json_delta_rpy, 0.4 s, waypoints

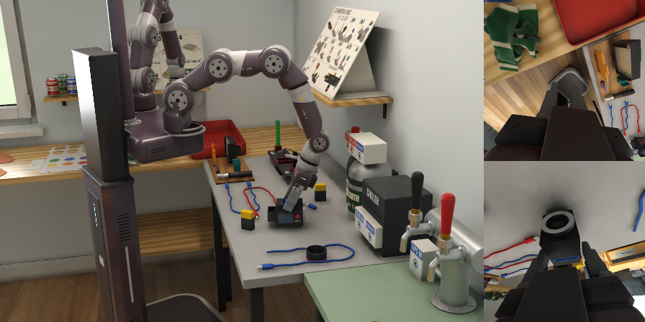R 303 -405 81, -35 25 -90, -59 -81 0, 67. L 292 367 229, 0 0 -100, 59 -81 0, 28. Base. Camera -641 -1755 766, 47 82 -31, 86 -51 -4

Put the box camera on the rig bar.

{"right": {"position": {"x": -0.3, "y": -0.5, "z": -1.8}, "rotation": {"roll": -0.1, "pitch": -0.2, "yaw": 0.0}}, "left": {"position": {"x": -0.5, "y": 0.3, "z": 0.0}}}
